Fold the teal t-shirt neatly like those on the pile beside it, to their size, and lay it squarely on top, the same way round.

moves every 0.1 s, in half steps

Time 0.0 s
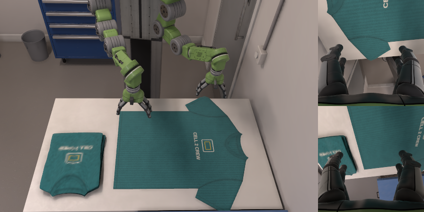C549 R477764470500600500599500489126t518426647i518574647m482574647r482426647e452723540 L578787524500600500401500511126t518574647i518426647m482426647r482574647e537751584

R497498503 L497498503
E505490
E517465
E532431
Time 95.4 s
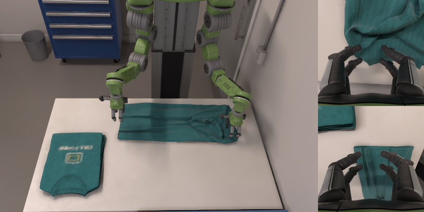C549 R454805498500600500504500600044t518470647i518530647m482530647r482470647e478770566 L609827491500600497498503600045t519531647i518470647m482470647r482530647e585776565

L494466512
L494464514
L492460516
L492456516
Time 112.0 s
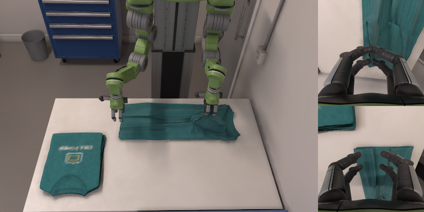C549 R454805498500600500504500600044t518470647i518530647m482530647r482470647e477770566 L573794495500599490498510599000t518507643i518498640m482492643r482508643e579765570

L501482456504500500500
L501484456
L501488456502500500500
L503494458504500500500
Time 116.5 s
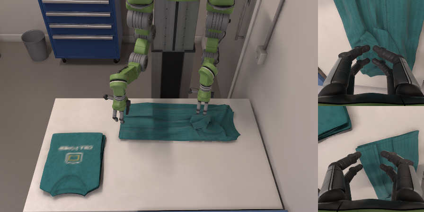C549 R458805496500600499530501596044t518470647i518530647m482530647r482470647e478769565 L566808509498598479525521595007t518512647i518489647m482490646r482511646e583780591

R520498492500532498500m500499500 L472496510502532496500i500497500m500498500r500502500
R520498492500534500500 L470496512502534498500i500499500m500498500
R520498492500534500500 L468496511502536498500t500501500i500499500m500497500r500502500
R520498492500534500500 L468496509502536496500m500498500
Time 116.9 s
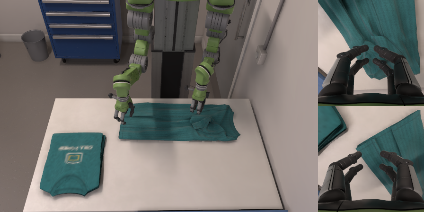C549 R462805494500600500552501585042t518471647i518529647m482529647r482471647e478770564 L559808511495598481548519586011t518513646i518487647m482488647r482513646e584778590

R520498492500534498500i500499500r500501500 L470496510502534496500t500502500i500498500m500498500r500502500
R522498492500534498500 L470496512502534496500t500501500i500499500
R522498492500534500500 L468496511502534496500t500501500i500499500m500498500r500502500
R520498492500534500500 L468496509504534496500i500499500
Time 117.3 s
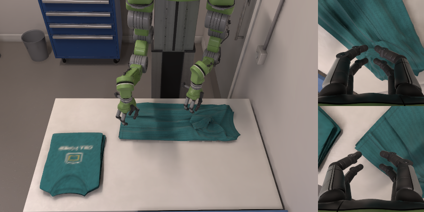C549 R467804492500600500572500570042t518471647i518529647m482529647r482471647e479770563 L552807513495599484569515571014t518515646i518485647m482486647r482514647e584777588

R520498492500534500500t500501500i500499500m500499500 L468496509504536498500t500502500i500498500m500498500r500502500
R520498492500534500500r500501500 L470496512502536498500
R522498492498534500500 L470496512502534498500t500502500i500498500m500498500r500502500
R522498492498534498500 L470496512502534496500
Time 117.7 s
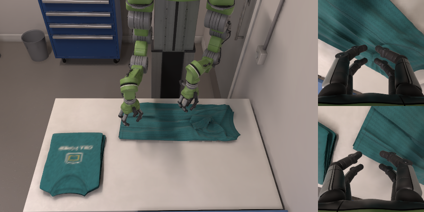C549 R471804490500600500587500549040t518472647i518528647m482528647r482472647e480770561 L546807515493599488585512551018t518517646i518483647m482484647r482516647e584775585

R522498492500532498500 L468496509502534496500t500502500i500498500m500498500r500502500
R520498492500532500500 L468496509502534496500m500498500
R520498492500534500500t500501500i500499500m500499500r500501500 L468494509502536498500t500502500i500498500m500498500r500502500
R520498492500534500500 L470494512502536498500
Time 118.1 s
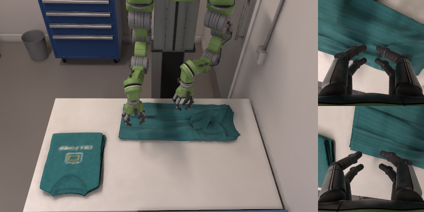C549 R475804488500600500596500530040t518472647i518528647m482528647r482472647e480770559 L540806517494599491595508531021t518519646i518482647m482482647r482518647e582773582

R520498492500534500500 L470496512502534496500t500502500i500498500m500498500r500502500
R522498492500534500500 L468496511502534496500r500502500
R522498492500534498500t500501500i500499500m500499500r500501500 L468496511502534498500t500502500i500498500m500498500r500502500
R520496492498534498500 L468496511502534498500m500498500r500502500
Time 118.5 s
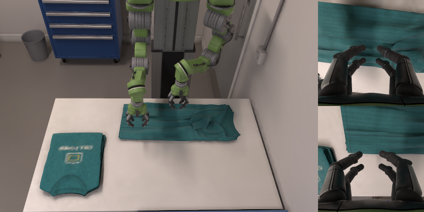C549 R480804486500600500600500504038t518473647i518527647m482527647r482473647e481769557 L533805519495600494600505506025t518521646i518480647m482480647r482520647e580771579

R520496492498534500500 L470496512502534496500t500502501i500498500m500498500r500502500
R520498492500534500500 L470496510502534496500
R520498492500532500500m500499500 L470496510502534496500t500502500i500498500m500498500r500502500
R520498492500530500500 L470496510502532498500
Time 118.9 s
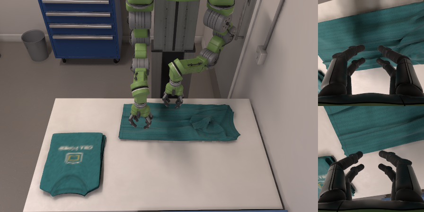C549 R484804483500600500597500476036t518474647i518526647m482526647r482474647e482769555 L525805521497600497597502478030t518523647i518478647m482478647r482523647e577768575

R518498494500528498500t500501500i500499500r500501500 L474496510502530498500i500498500m500498500r500502500
R516498496500526498500 L478496508502526498500
R514498496498522500500 L480496508502522498500t500501500
R512498496498518500500 L482496508502520498500
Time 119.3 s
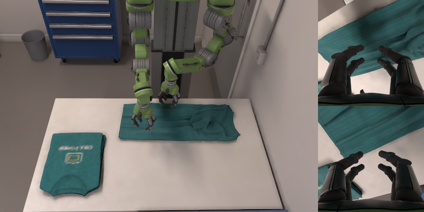C549 R488804482500600500591500458035t518475647i518526647m482526647r482475647e483769554 L520804522499600499591501459033t518524647i518476647m482476647r482524647e574766573

R510498496500516500500 L486498508502516498500i500499500m500499500r500501500
R508498498500512500500 L488498506500512500500
R506498500500510500500 L490498504500510500500
R506498500500508500500 L494498504500508500500
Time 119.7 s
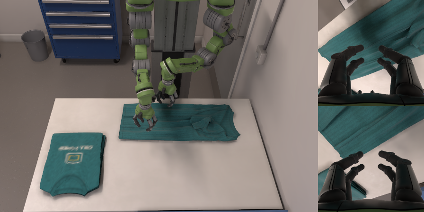C549 R489803481500600500586500450035t518475647i518526647m482526647r482475647e483769553 L517804523500600500587500450034t518525647i518475647m482475647r482525647e573765572

L498498502500504500500
L500500502500502500500
hold
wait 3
R502498504 L500498504
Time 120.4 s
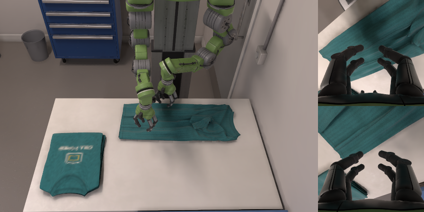C549 R490803481500600500585500448035t518475647i518526647m482526647r482475647e484769552 L517804523500600500585500448034t518525647i518475647m482475647r482525647e572765572

hold
hold
hold
B499498502
B497492507
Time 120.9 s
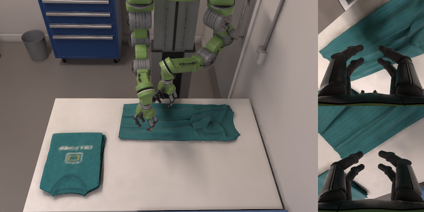C549 R490803481500600500586500448035t518475647i518526647m482526647r482475647e483769553 L517804524500600500586500448034t518525647i518475647m482475647r482525647e572765572

B493482515
B489472524
B486463532
B483455538
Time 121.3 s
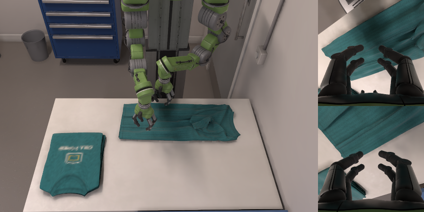C549 R488803483500600500589500454035t518475647i518526647m482526647r482475647e476769554 L512804527500600500589500454034t518525647i518475647m482475647r482525647e563765579

B481449544
B480443549
B479440553
B478437555
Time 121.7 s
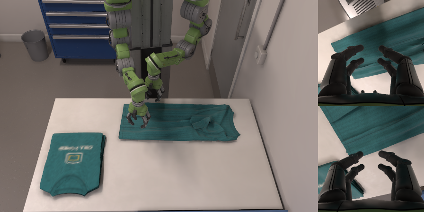C549 R480803485500600500594500467035t518475647i518526647m482526647r482475647e459769554 L498804533500600500594500467034t518525647i518475647m482475647r482525647e542765591

B477436556
B477435555
B478437553
B479441551
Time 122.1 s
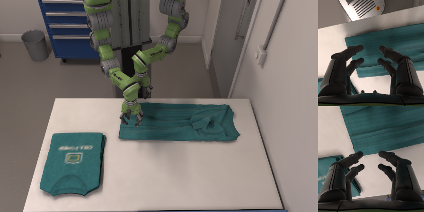C549 R471803487500600500598500482035t518475647i518526647m482526647r482475647e439769551 L481804536500600500598500483034t518525647i518475647m482475647r482525647e515765601

R500500500 B481447547
B483453542
B485460535
B488468527
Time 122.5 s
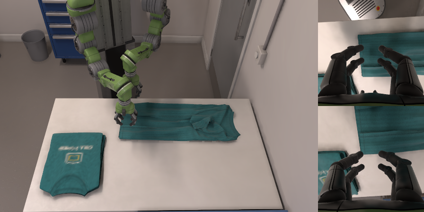C549 R464803487500600500600500495035t518475647i518526647m482526647r482475647e425769547 L468804537500600500600500495034t518525647i518475647m482475647r482525647e494765606

B491477520
B495487512
hold
hold
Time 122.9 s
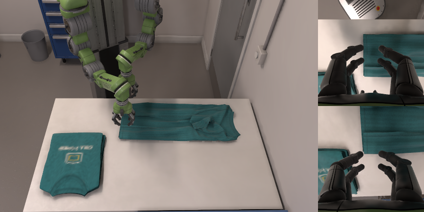C549 R462803487500600500600500499035t518475647i518526647m482526647r482475647e421769545 L463804537500600500600500499034t518525647i518475647m482475647r482525647e487765607

hold
hold
hold
hold
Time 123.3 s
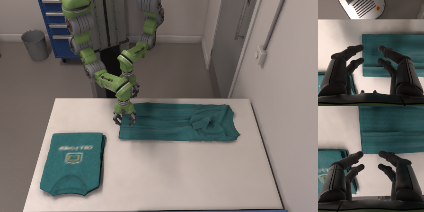C549 R463803487500600500600500499035t518475647i518526647m482526647r482475647e421769545 L465804537500600500600500499034t518525647i518475647m482475647r482525647e487765607

hold
hold
hold
R501500503 L501502503
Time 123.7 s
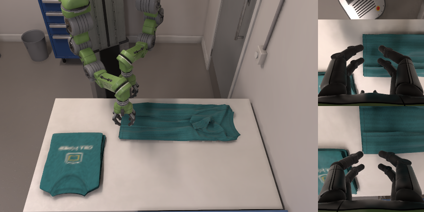C549 R462803487500600500600500499035t518475647i518526647m482526647r482475647e421769545 L464804537500600500600500499034t518525647i518475647m482475647r482525647e487765607

R499504502 L499504502
R499508502 L499506502
R499510502t500499500 L499510502t500501500
R498516503e498506503 L499516502
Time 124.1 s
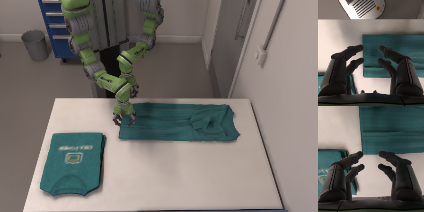C549 R462805487500600500600500499035t518475647i518526647m482526647r482475647e421770545 L464805537500600500600500499034t518525647i518475647m482475647r482525647e487766607

R498522503i500501500r500499500e496504507 L499522502i500499500m500499500r500501500
R497526501e495506504 L498526503e501508506
R497530501500502500500t500499500m500501500e498504503 L499530502t500501500i500498500m500499500r500501500e501510506
R499532502 L499534502
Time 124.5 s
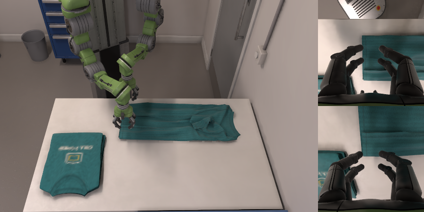C549 R462811487500600500600500498037t518474647i518526647m482526647r482474647e420771546 L464811537500600500600500499036t518526647i518474647m482474647r482526647e488768608

R498536503i500501500r500499500 L499536502t500501500m500499500r500501500
R499538502 L499538502
R499540502t500499500i500501500m500501500r500498500 L499540502500502500500t500501500m500498500r500501500
R499540502 L499538502r500501500
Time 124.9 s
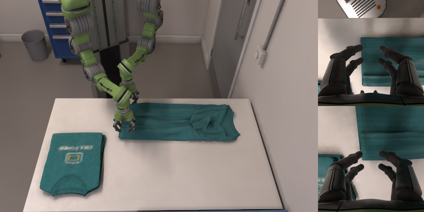C549 R462819487500600500600500498038t518473647i518527647m482527647r482473647e419775547 L464819537500600500600500498038t518527647i518473647m482473647r482527647e488772608

R499538502498502499500 L498538503
R499534502 L499536502
R499532502 L501532503
R499526502500500500500 L501528503
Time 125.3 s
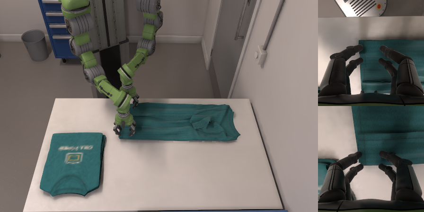C549 R462827487500600500600500497039t518472647i518527647m482527647r482472647e418779549 L464827537500600501600500498039t518528647i518473647m482472647r482527647e488775609

R499522502 L499522502
R499518502 L499518502
R499514502 L501514503
R501510503 L502508501
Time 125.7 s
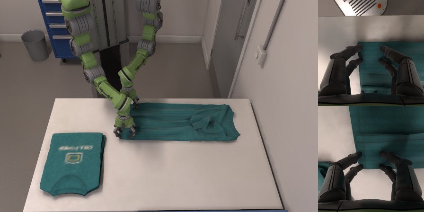C549 R462831487500600500600500497039t518472647i518527647m482527647r482472647e418780549 L464831537500600500600500498039t518528647i518473647m482472647r482527647e488777609

R501506503 L499506502
Ri500501500 L499504502
Rm500501500 Li500499500
Li500499500
Rt500500499m500501499r500500499 Li500499499r500501500
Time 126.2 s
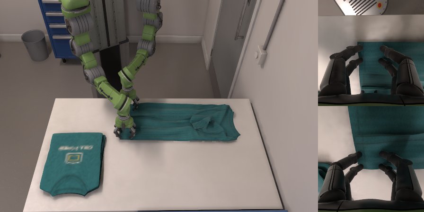C549 R462832487500600500600500497039t518472647i518527646m482527647r482472647e418780549 L463832537500600500600500498039t518528647i518473647m482472647r482528647e488777610

Rt500501500i500501500m500499500r500501500 Lt500499500i500501500m500501500r500499500
Rt500506498i500493498m500492498r500508498 Lt500494499i500509498m500509498r500491498
Rt500513497i500483495m500482495r500517495 Lt500488497i500518495m500517495r500483495
Rt500518494i500474491m500474491r500526491 L501502503500500500500t500484495i500523493m500522493r500477493
Rt500512497i500482495m500483495r500517495 Lt500491497i500513496m500513496r500487496
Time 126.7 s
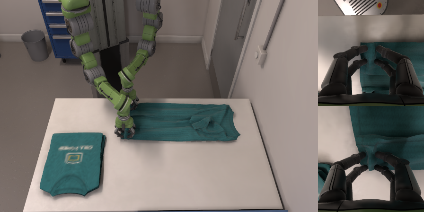C549 R462832487500600500600500497011t518485643i518512642m482511642r482488642e418780549 L464832537500600500600500498012t518516644i518489642m482487643r482513643e488777610

Rt500505500i500494500m500494500r500506500 L499500502t500497500i500503500m500503500r500497500
Rt500500501i500501502m500499501r500500501 Li500498502m500499502r500501502
Rt500498502i500504503m500503502r500497502 Lt500503502i500495503m500496503r500504502
Rt500492502i500510503m500510503r500490503 Lt500507502i500489503m500491503r500509503
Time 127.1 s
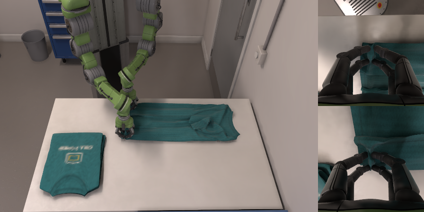C549 R462832487500600500600500497005t518488644i518509643m482509643r482491643e418780549 L464832537500600500600500498008t518514644i518490643m482489643r482511643e488777610

Rt500489503i500514504m500515504r500486504 Lt500509502i500486503m500488503r500513503
R499500502t500490502i500513503r500488503 Lt500507502m500489503r500512503
Rt500492501i500511502 Lt500506501i500493502m500490502r500510502
Rt500494501i500509501m500504500 Li500495502r500508502
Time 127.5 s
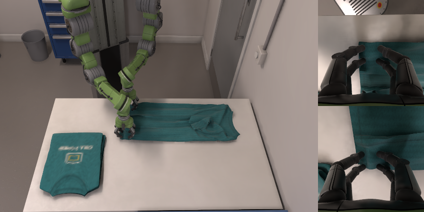C549 R462832487500600500600500497028t518477646i518522646m482522646r482478646e418780549 L464832537500600500600500498029t518523646i518478646m482479646r482522646e488777610

Ri500507501m500503500 Li500496501m500493501
Rt500500501i500501501m500500501r500501500 Lt500499501i500500501m500498501r500501501
Rt500504499i500492498m500492498r500508498 Lt500492498i500512496m500511497r500489497
R499502502t500515495i500477492m500476491r500523491 Lt500482494i500525490m500525491r500475491
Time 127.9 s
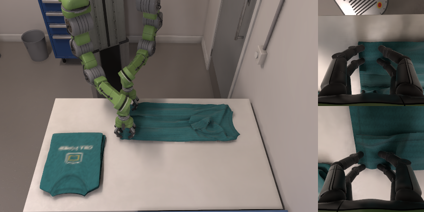C549 R462832487500600500600500497030t518477646i518523646m482521646r482479646e418780549 L464832537500600500600500498027t518522646i518480646m482478646r482522646e488777610

Rt500525489i500465483m500465482r500534483 Lt500477490i500531485m500532485r500468485
Rt500518493i500475489m500476489r500524489 Lt500488496i500516494m500517494r500483494
Rt500506499i500491498m500488497r500512497 Lt500496500i500505500m500508499r500493499
Rt500505500i500493499m500490498r500510498 Lt500497500i500503500m500506499r500495499
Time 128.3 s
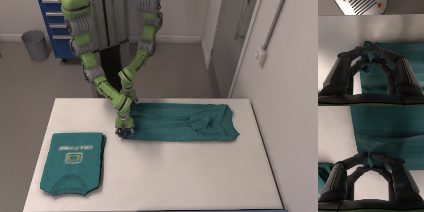C549 R462832487500600500600500497001t518489643i518506641m482508642r482492642e418780549 L464832537500600500600500498001t518511643i518494642m482491643r482508643e488777610

Rt500500501i500501501m500498500r500501500 Lt500501501i500496502m500499501r500501501
Rt500494503i500510504m500508503r500492503 Lt500507502i500489504m500491503r500508503
Rt500492503i500513504m500512503r500488503 Lt500508502i500487504m500489503r500511503
Rt500491502i500513504m500512503r500487503 Lt500507502i500489503m500489503r500511503
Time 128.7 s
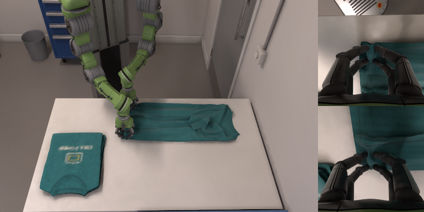C549 R462832487500600500600500497013t518485646i518514645m482514645r482486645e418780549 L464832537500600500600500498015t518517646i518486645m482486645r482514645e488777610

Rt500493501m500507501r500492501 Lm500491502r500510502
Rt500494502i500507502r500497501 Lt501503501i500495501m500493502r500508502
Rm500501500 Lm500494501
Rt500499500i500500501m500499500 Lt500497499i500504499m500503499r500497499
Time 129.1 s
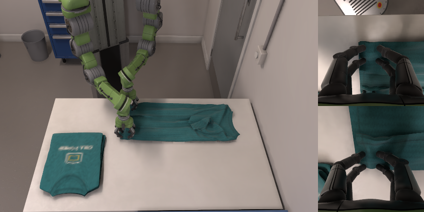C549 R462832487500600500600500497024t518480647i518520646m482520646r482479647e418780549 L464832537500600500600500498025t519520647i518480646m482480647r482520646e488777610

Rt500510496i500485495m500485495r500514495 Lt500488496i500516494m500517494r500483494
Rt500519492i500473488m500473488r500527488 Lt500480491i500528487m500528487r500472487
Rt500521491i500470484m500470485r500530485 Lt500480490i500528485m500529485r500471485
Rt500511496i500484492m500484493r500516493 Lt500489496i500514494m500517493r500484493
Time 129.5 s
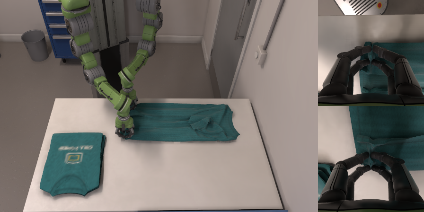C549 R462832487500600500600500497001t518490643i518507642m482507642r482492642e418780549 L464832537500600500600500498000t519510643i518494641m482492642r482508642e488777610

Rt500508498i500488496m500488496r500511496 Lt500492498i500510497m500513496r500488496
Rt500506498i500490496m500490496r500510496 Lm500512496
Rt500509497i500486495m500487495r500513495 Lt500490496i500513495m500515493r500485494
Rt500510496i500485493m500485494r500515494 Lt500489495i500514494m500516492r500484493
Rt500513494i500481490m500481491r500519491 Lt500487494i500516492m500519491r500482491
Rt500520489i500473483m500473484r500528484 Lt500481491i500523487m500526486r500475486
Rt500523487i500468479m500469479r500532480 Lt500478488i500528483m500531481r500470482
Rt500528482i500462471m500462472r500538472 Lt500471481i500536473m500539471r500462472
Rt500529481i500461470m500461470r500539471 Lt500470480i500537471m500540470r500460470
Li500537471
Rt500529481
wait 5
R502498501 L499498502
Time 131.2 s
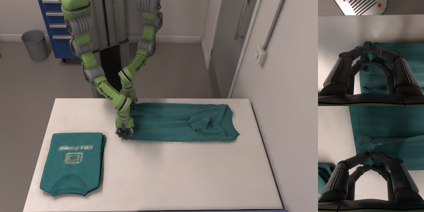C549 R462832487500600500600500497000t518491644i518507644m482507643r482492643e418780549 L464832537500600500600500498000t519509645i518494643m482492644r482508643e488777610

R502494501 L502494501
R504488500 L504488500
R506482501 L506482501
R509474501 L508476502
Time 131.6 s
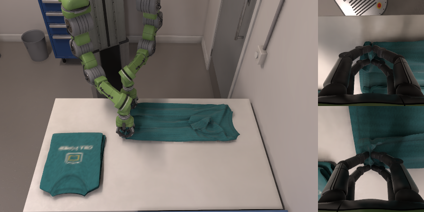C549 R463829487500600500600500497000t518491644i518507644m482507643r482492643e418780548 L465829537500600500600500498000t519509645i518494643m482492644r482508643e488777610

R513470501 L512470503
R516466501 L516466501
R519462500 L519464500
R521462501 L521464501
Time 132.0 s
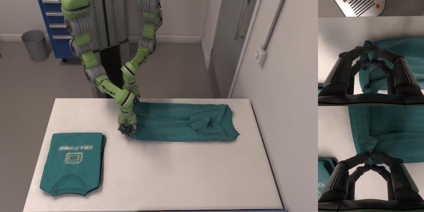C549 R466822486500600500600500497000t518491644i518507644m482507643r482492643e420777547 L468822537500600500600500498000t519509645i518494643m482492644r482508643e489774610

R522462502 L521464501
R522464502 L522464502
R522466502500498500500 L522466502
R522468502 L524470503
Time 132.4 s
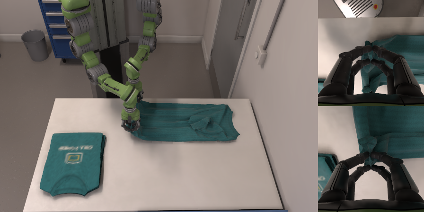C549 R471815486500600500600500498000t518491644i518507644m482507643r482492643e424774544 L473815537500600500600500498000t519509645i518494643m482492644r482508643e489771610

R522472502 L522474502
R521478501 L518478502
R515482502 L513482501
R509488501 L511488502
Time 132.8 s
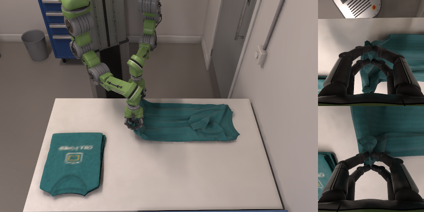C549 R475811486500600500600500498000t518491644i518507644m482507643r482492643e427771542 L477811537500600500600500498000t519509645i518495643m482492644r482508643e489768610

R504492500 L506494501
R502496501 L502496501
hold
hold
hold
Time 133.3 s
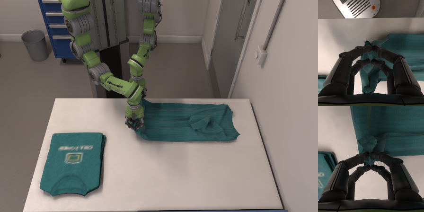C549 R476810486500600500600500498000t518491644i518507644m482507643r482492643e427770542 L477810537500600500600500498000t519509645i518495643m482492644r482508643e490768610

R502494501 L502496501
R506490501 L506492501
R512482503 L512484503
R518476504e510474495 L517476503e500494500
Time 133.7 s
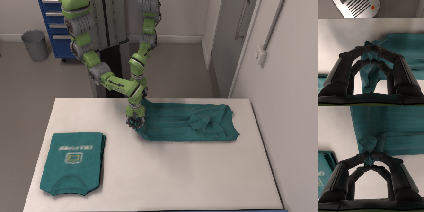C549 R477808486500600500600500498000t518491644i518507644m482507643r482492643e428769541 L479808537500600500600500498000t519509645i518495643m482492644r482508643e490767610

R526470504 L524470503
R529466502 L528466501
R529464502 L528464501
R529462502 L527462502
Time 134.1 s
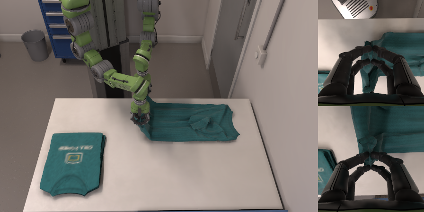C549 R484801487500600500600500498000t518491644i518507644m482507643r482492643e432763539 L485800537500600500600500498000t519509645i518495643m482492644r482508643e490763610

R525466501 L525468501
R521470501 L521472501
R515478502 L513480501
R509486501 L508488502
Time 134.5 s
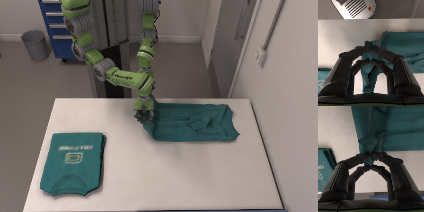C549 R488795487500600500600500498000t518491644i518507644m482507643r482492643e436759537 L489795537500600500600500498000t519509645i518495643m482492644r482508643e490759610

R503494502 L503494502
hold
hold
hold
